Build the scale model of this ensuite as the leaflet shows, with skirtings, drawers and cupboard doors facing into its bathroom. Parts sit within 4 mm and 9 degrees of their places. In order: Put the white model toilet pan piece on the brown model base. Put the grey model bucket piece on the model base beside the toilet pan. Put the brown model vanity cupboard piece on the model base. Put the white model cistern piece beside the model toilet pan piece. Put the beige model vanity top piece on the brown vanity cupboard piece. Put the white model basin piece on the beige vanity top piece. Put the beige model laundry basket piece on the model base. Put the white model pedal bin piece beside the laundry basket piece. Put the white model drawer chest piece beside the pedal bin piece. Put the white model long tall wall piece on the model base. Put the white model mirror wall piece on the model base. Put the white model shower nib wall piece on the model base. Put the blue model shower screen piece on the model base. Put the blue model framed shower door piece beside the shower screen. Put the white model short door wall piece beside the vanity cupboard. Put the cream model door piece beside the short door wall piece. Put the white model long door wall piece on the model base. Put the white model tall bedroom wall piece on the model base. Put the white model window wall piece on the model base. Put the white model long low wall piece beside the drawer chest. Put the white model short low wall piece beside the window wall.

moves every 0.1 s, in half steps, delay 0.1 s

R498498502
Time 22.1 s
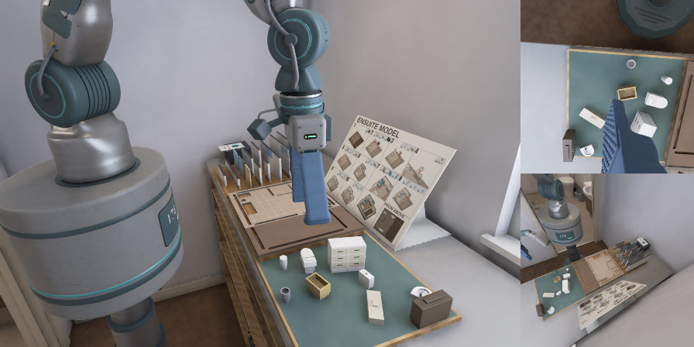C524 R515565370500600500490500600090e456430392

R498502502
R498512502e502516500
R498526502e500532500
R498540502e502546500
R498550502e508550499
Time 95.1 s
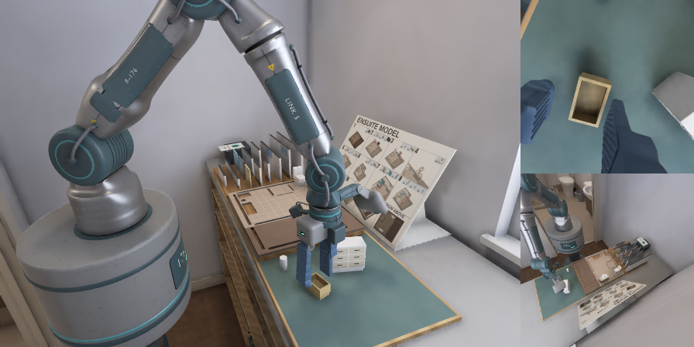C524 R529624391501600500583499555049e480478399

R497510501
R497522501497500501500
R497530501
R497526501
R494522498
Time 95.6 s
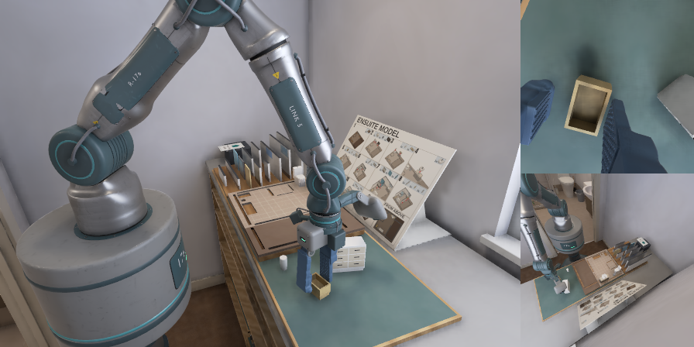C524 R529629391500600499583500555049e483481399

R496516499
R496508499
hold
hold
R499498502500500500475
hold
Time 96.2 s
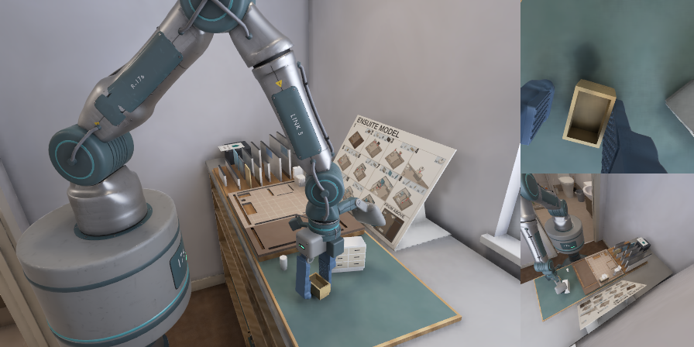C524 R529632390501600499583500555049e485483398

hold
hold
hold
hold
R497496501500500500492
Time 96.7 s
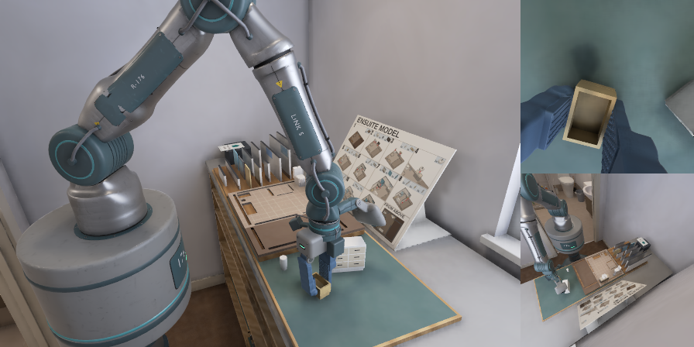C524 R529632391500600499583500555031e485484398

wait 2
R499498502
hold
R499496502
R497488501
R496474502
R496458507
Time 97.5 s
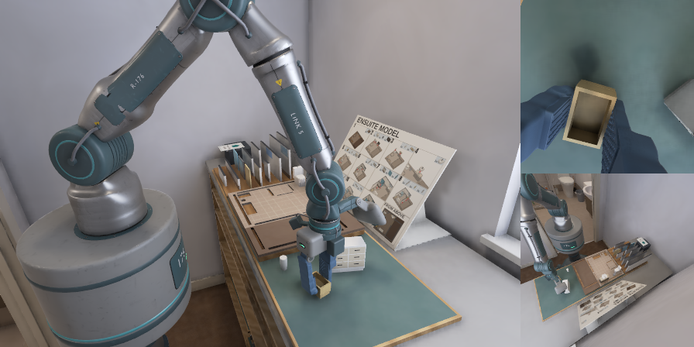C524 R529631391500600499583500555031e484483398

R494444513500498500500
R486430529500490500500
R473426552500482500500
R461436580500474500500
R453454602500468500500
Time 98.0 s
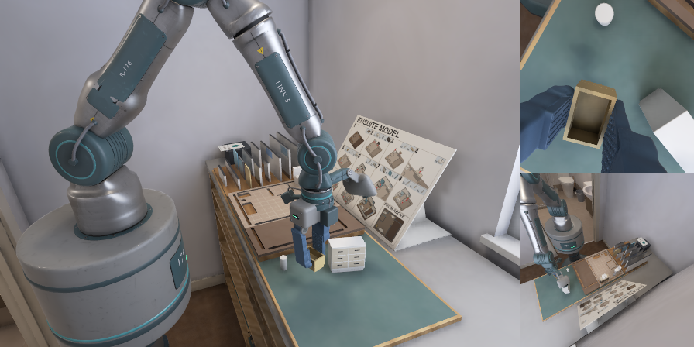C524 R525616398501600499578500562031e475473403

R448474615500464500500
R444486620501460501500
R441496622501460501500
R442498623503460500500
R440500625503460501500
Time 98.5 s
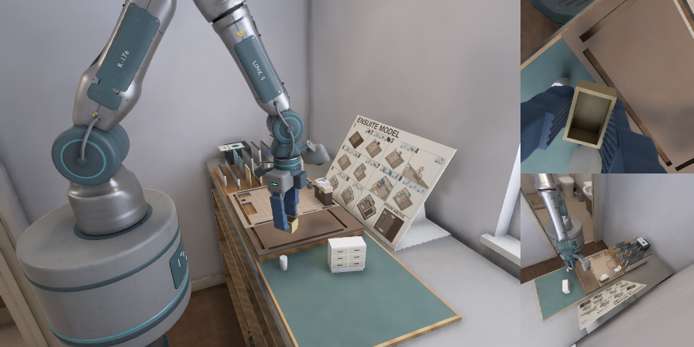C524 R511611428502600498554500584031e464465419

R440500623503458501500
R440500623501458502500
R441500623503460503500
R443500625503460503500
R443500623502460501500
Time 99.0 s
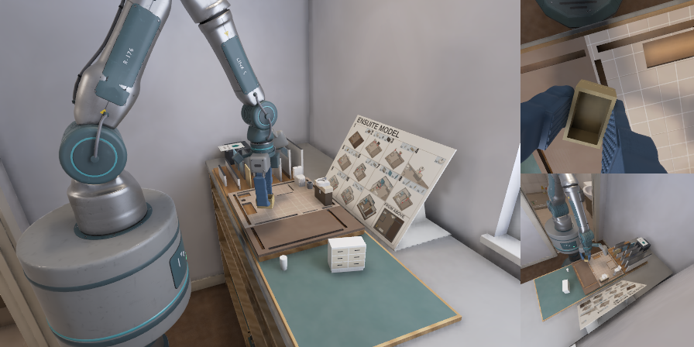C524 R497611459502600499520501598031e457463436

R441500623502460502500
R441502624502460502500
R442510623502460502500
R446522617504460502500
R454538597504468502500
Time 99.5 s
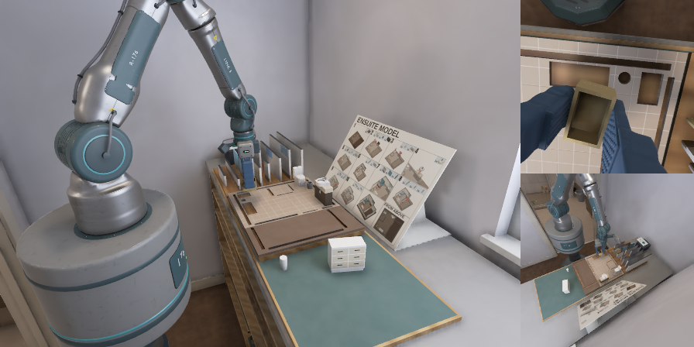C524 R482613491502600499485501599031e449466454

R466550571504476501500
R479552540502486500500
R491544518502494501500
R497524503
hold
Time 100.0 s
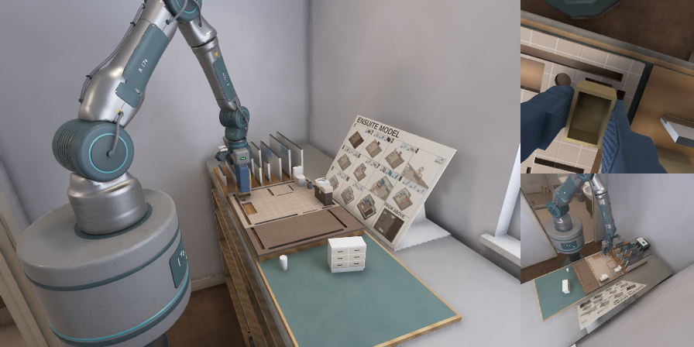C524 R476624504501600500470500595031e449475468

R499498497
hold
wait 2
R499498496
hold
hold
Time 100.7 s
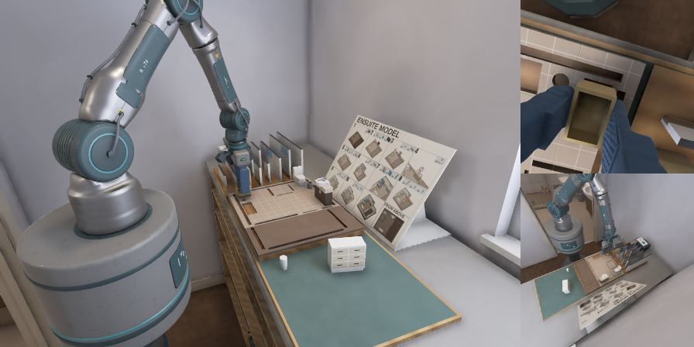C524 R476625504501600500470500595031e450476468

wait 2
R498498499
R498500499502498501500
R498504499
R499506497
R498506499
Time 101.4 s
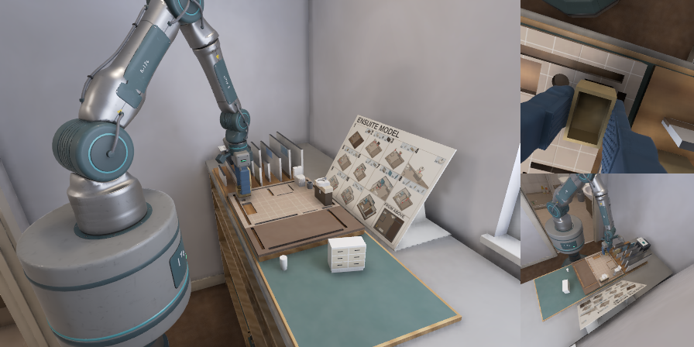C524 R476626504501600501469499595031e450476468

R498506499
R497506497
R497506497
hold
hold
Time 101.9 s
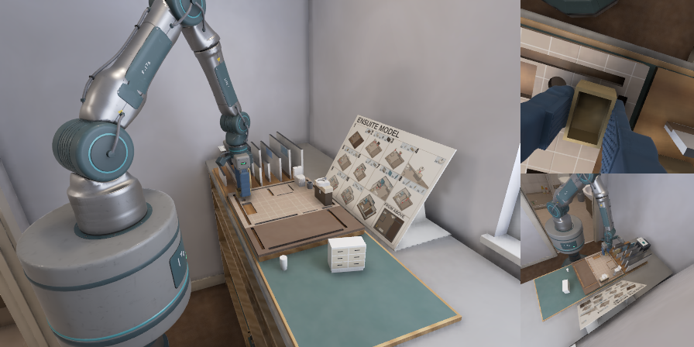C524 R476628504501600501469499595031e451478470

hold
R499498497500500500511
hold
hold
hold
hold
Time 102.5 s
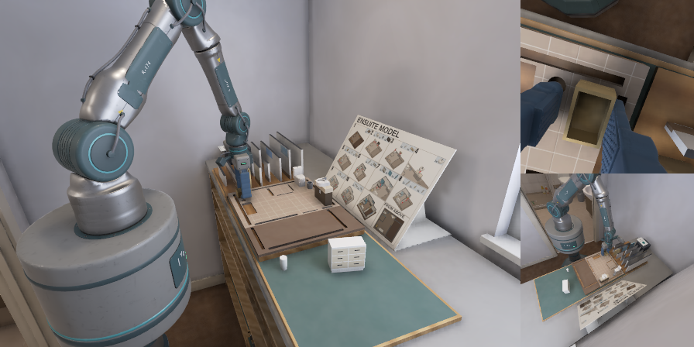C524 R476628504500600501469499595042e451478470

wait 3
R498486499
R498470499
R498454499
R501446492500502500493
R507446471500506500500
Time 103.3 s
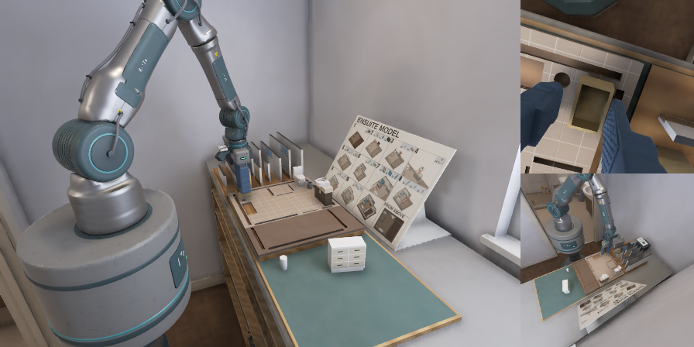C524 R476622504501600501469499595042e449475467

R518454445500514500500
R529468413500520500500
R536478392500526500500
R540488380498530500500
R541494377498530500500
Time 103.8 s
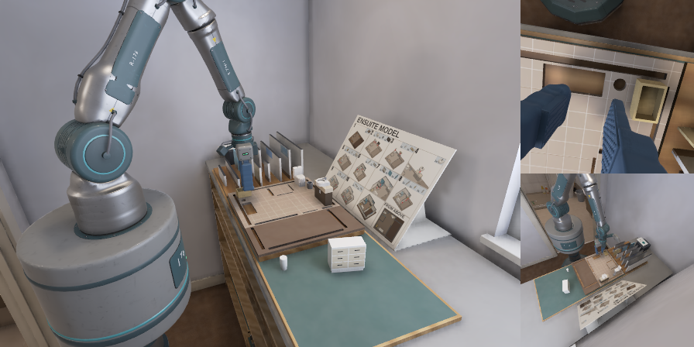C524 R483613485500600502485499599035e449466454

R540498376498530500500
R541498375498530498500
R540500375498530498500
R541500374498530500500
R541500376498530500500
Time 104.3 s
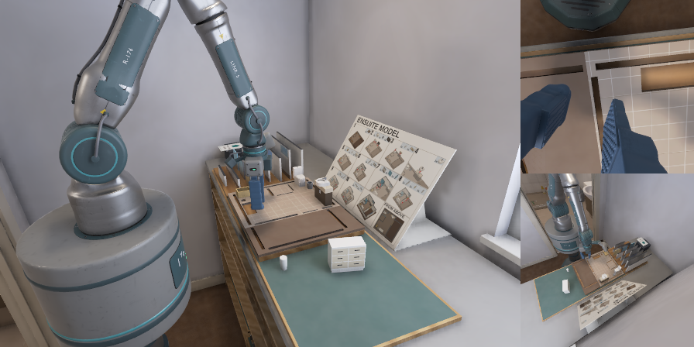C524 R493613454501600501511499599035e456463437

R543500375498530498500
R542504375498530498500
R541510378498530499500
R537524390497526499500
R530534408496522500500
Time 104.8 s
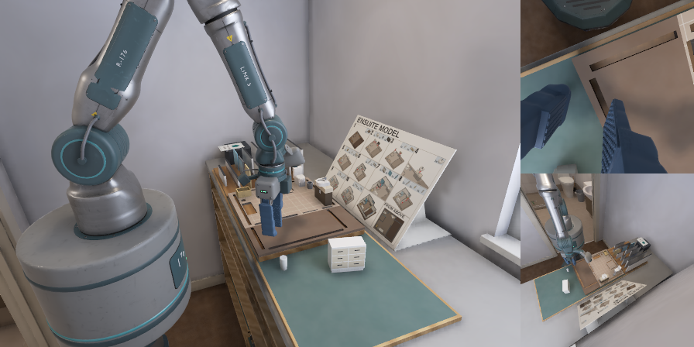C524 R504615423500600502537498593035e463464419

R521538441496514500500
R512536470497506499500
R504524489
hold
hold
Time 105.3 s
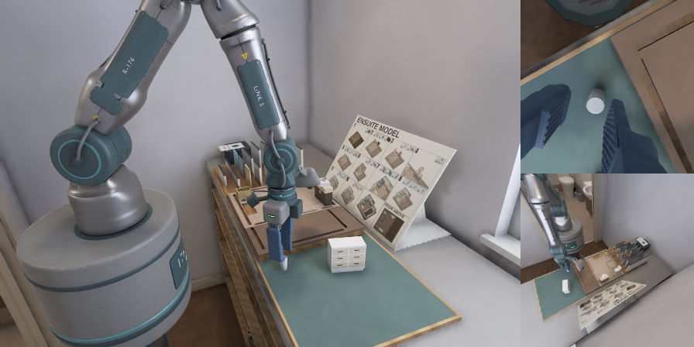C524 R508623412500600501545499589035e473470411

hold
hold
hold
hold
R499498503
hold
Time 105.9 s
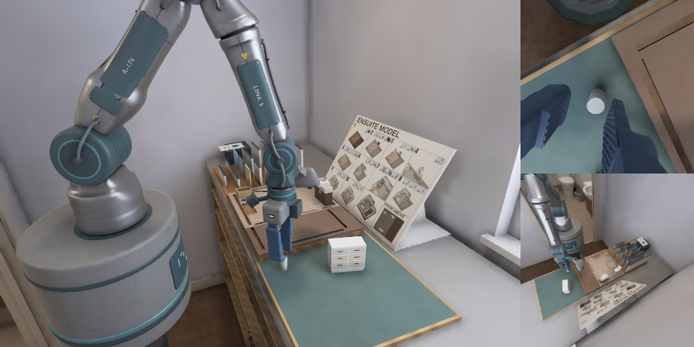C524 R508623412501600500545500590035e473470411

hold
hold
R499508498499502498500
R500520496
R498530496500502500500
R498530496
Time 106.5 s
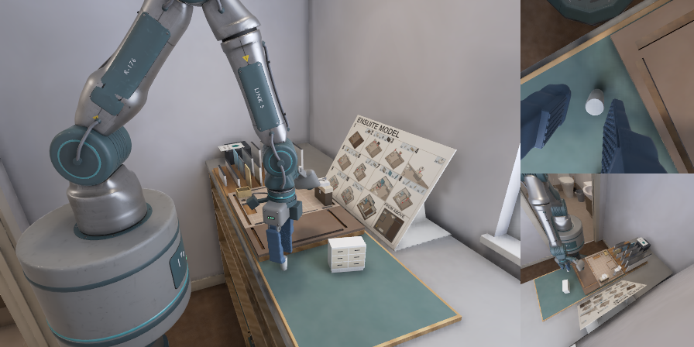C524 R508625412501600500545500589035e474472412

R496524497
R496518497
R497508499
R498502501
hold
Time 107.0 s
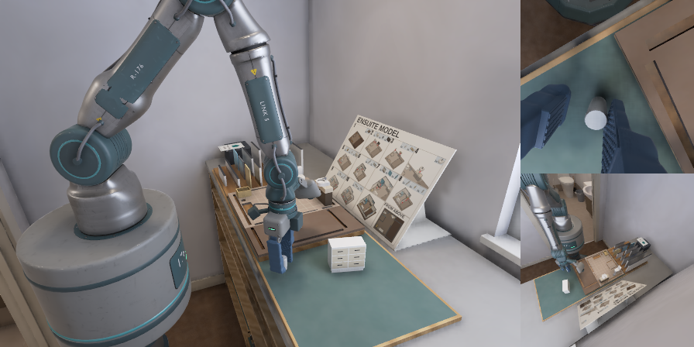C524 R508631411501600500546500589035e479476411

R498498501500500500476
hold
hold
hold
hold
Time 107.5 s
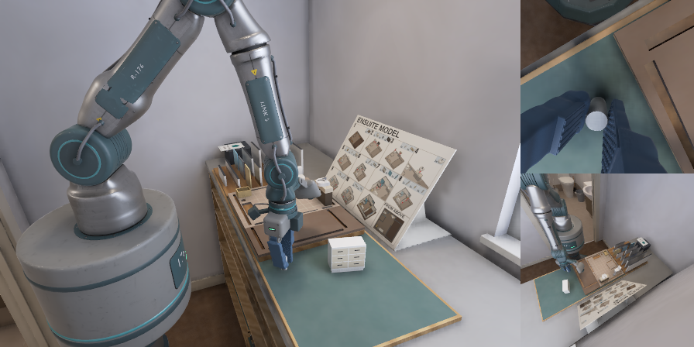C524 R508631411501600500546500589017e479476411

R497498499500500500492
hold
hold
hold
R498488501
R498476501
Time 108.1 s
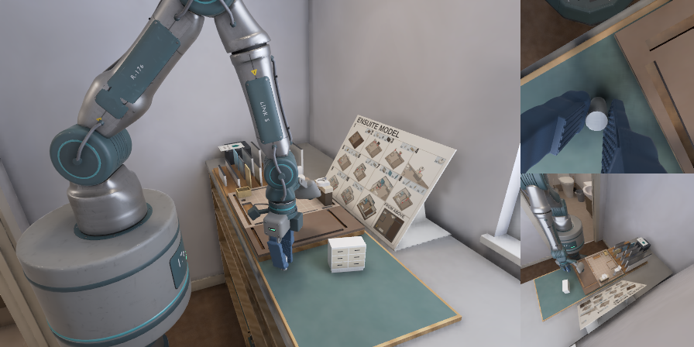C524 R508631411501600500546500589017e479476411

R497462504
R496452509500502500500
R490438523500506500500
R485430540500512500500
R477434562500518500500
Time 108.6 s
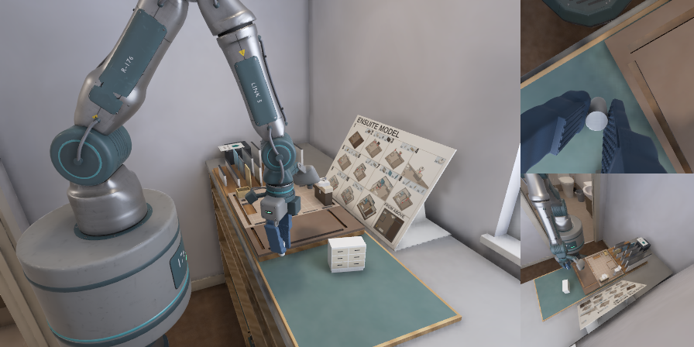C524 R507620414501600500548499587017e471469412

R469448582500522500500
R464466600500528500500
R459480610501532502500
R456492617501532502500
R456498617503532500500
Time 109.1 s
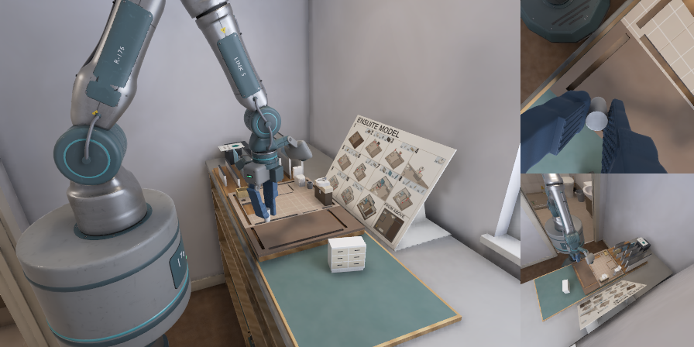C524 R499610438501600499568500574017e458461424

R455500618503532500500
R456500618503534500500
R458500618503534500500
R457504617503532500500
R456514614502532501500
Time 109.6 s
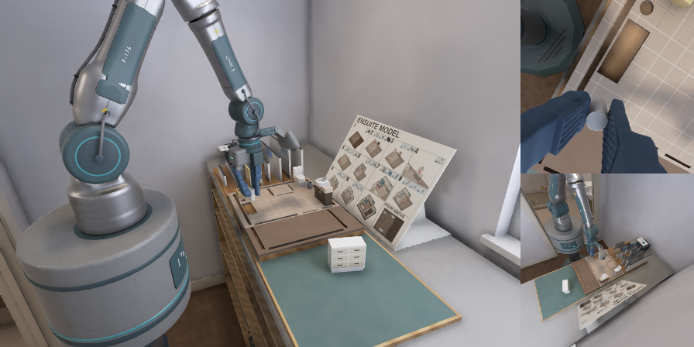C524 R488610468502600499586499551017e451462441

R459526607502530501500
R467540586504524502500
R476548562504518502500
R488546532
R495538513503504499500
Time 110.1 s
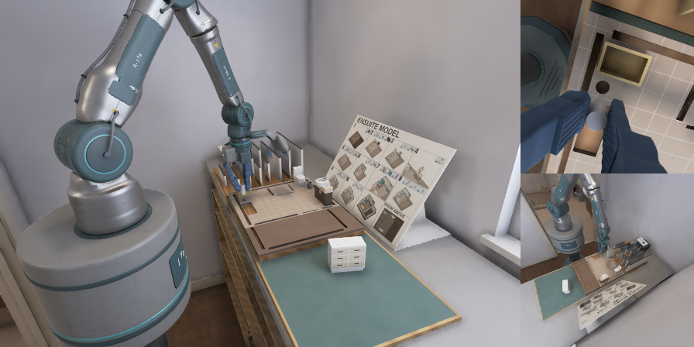C524 R480619490501600499595500531017e450469458

R499522502
hold
hold
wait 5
R497498497
R496500499501500496500
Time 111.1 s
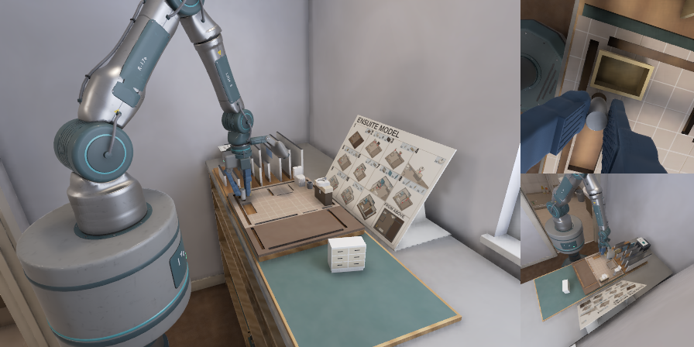C524 R480623491501600500595499531017e452473461

R496502499
R496504499
R499504497
R499506497
R499506497
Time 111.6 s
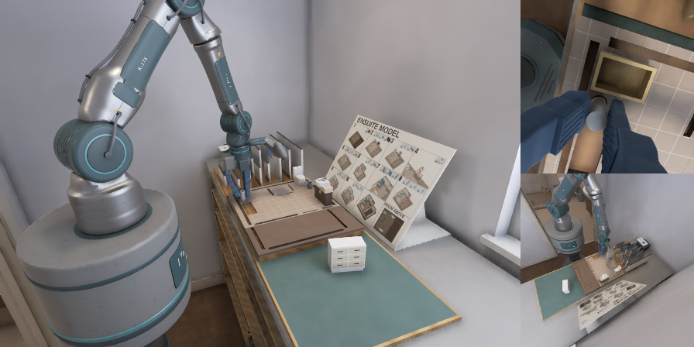C524 R480625491503600500595497531017e452473462

R498506499
R498506499
R499504497
R499502497
R499500497
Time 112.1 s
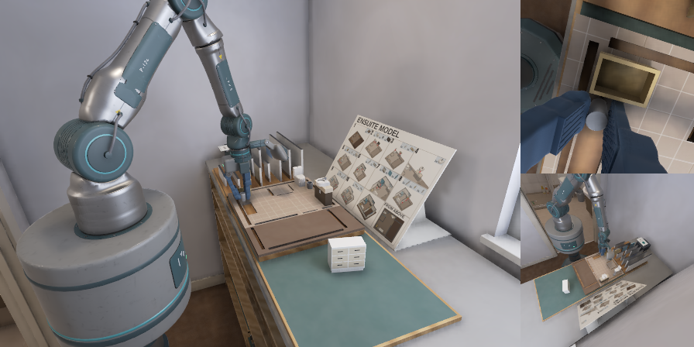C524 R480627491503600500595497531017e453475463

hold
hold
R499498497501500498511
hold
hold
hold
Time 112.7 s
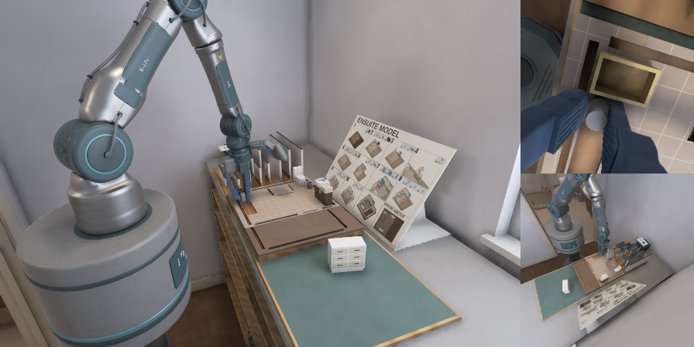C524 R480627491503600500595497531028e453475463

hold
hold
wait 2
R500486500
R500470500
R501452498
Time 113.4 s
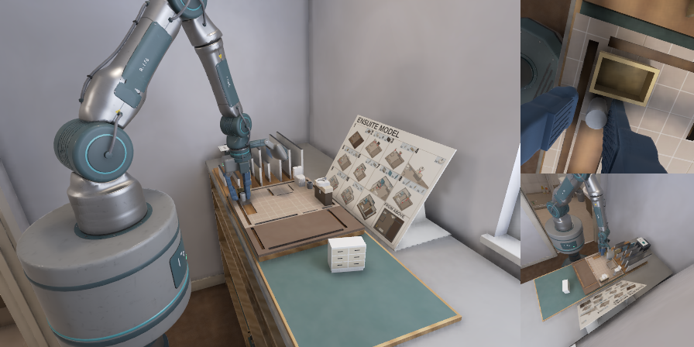C524 R480626491503600500595497531028e453474463

R502444492499498502524
R515446478499490502500
R532454458500480500500
R554466430500470500500
R570476411500460500500
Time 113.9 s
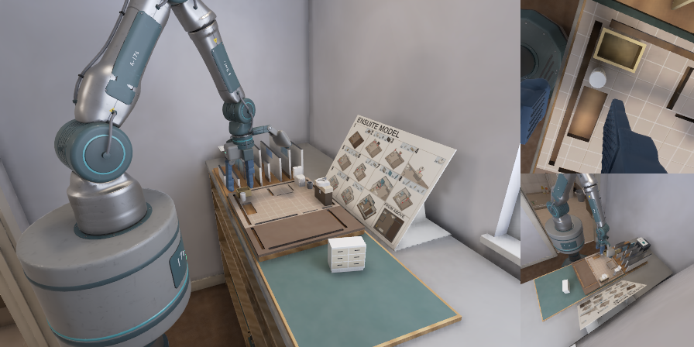C524 R484614486503600501592497540052e449467454

R580486400499454502500
R582494399500452500500
R583496400500452500500
R581498398498452499500
R582498399499452499500
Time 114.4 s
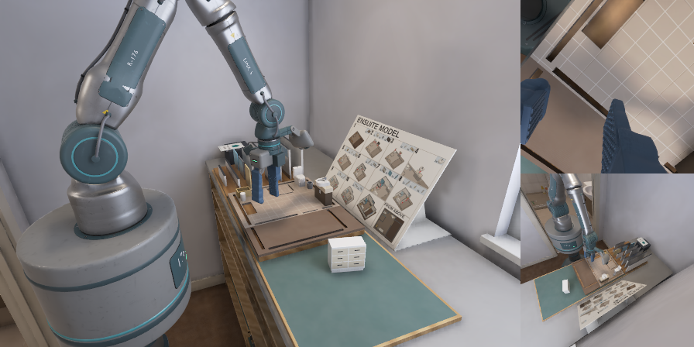C524 R505611461501600502568498573052e459465439

R583498397497454500500
R584498398497454500500
R582498397497452499500
R584498398499452498500
R583500399499454498500
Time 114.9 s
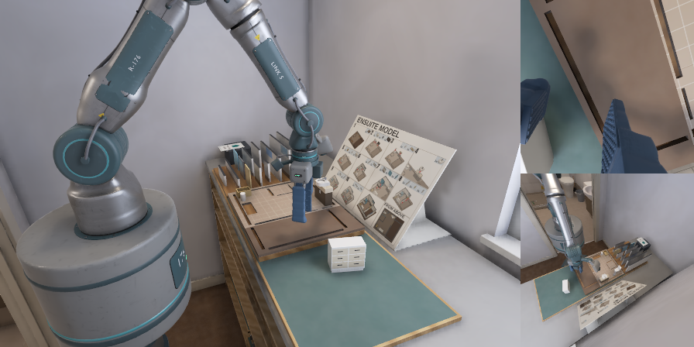C524 R526611435500600501532499595052e470469425

R577502407498456499500
R568504416498460498500
R552504437498470498500
R534506458498480498500
R516504480
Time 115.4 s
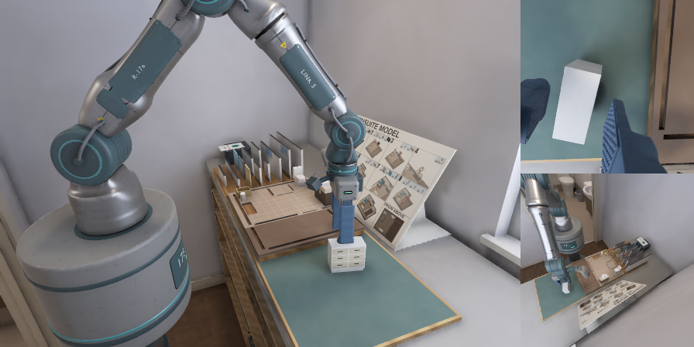C524 R544612414500600501499499600052e479476413

hold
R498496500498500500500
hold
hold
hold
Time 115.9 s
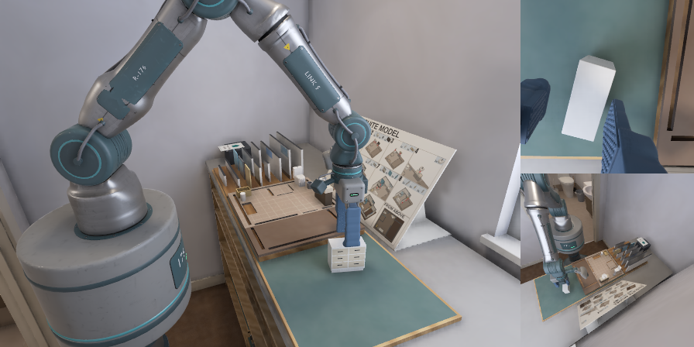C524 R545612412500600500496500600052e480478412

hold
R498498502
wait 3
R500512500
R502526498500500498500
R500538498
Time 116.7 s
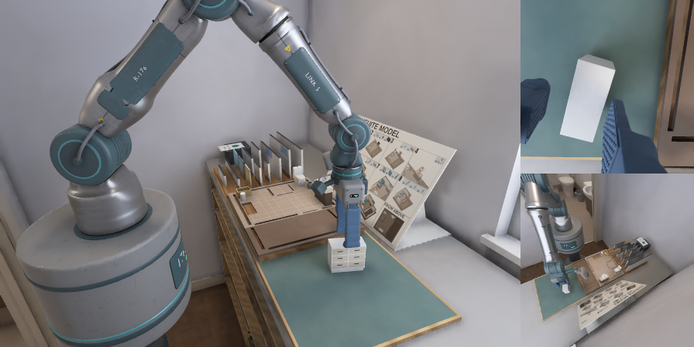C524 R545614413500600500496500600052e481478412

R500536498
R498530498
R498522498
hold
hold
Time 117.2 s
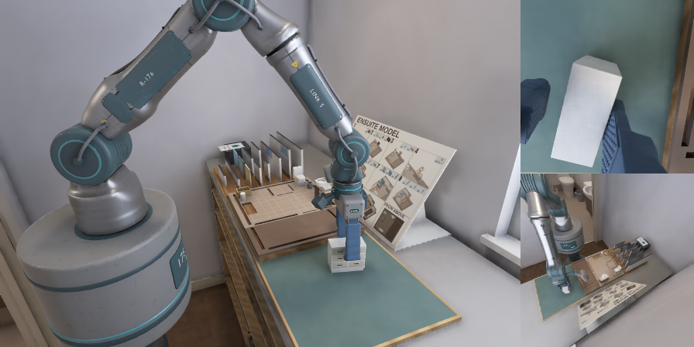C524 R545623412501600500496500600052e485483411

hold
R498498500500500500476
hold
hold
hold
hold
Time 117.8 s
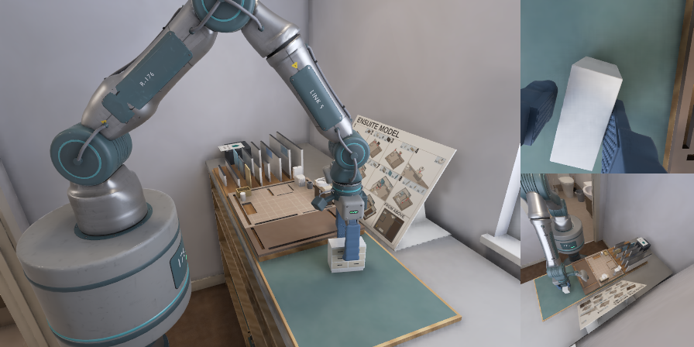C524 R545623412501600500496500600036e486483411

hold
hold
R500498500500500500490
hold
hold
hold
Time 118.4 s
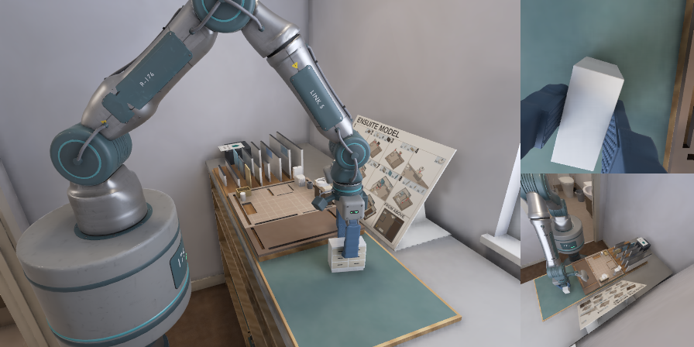C524 R545623412501600500496500600035e486484411

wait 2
R496488502
R494476504500498500500
R486466511500490498500
R473462523500480500500
R451460545500462500500
R431464565500446500500
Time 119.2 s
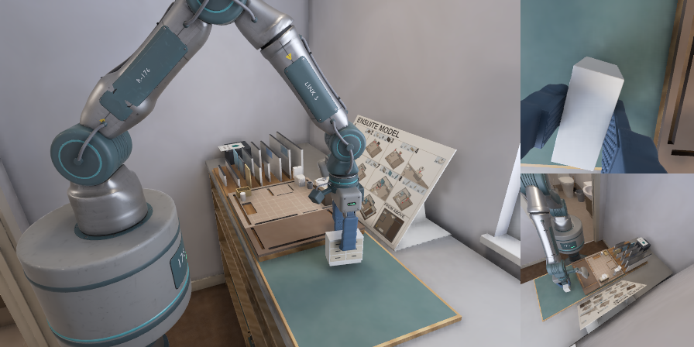C524 R543617414501600500489500599035e482479413

R414474580500436500500
R407482587499430502500
R406488590499426502500
R404488589501426503500
R403490589500426503500
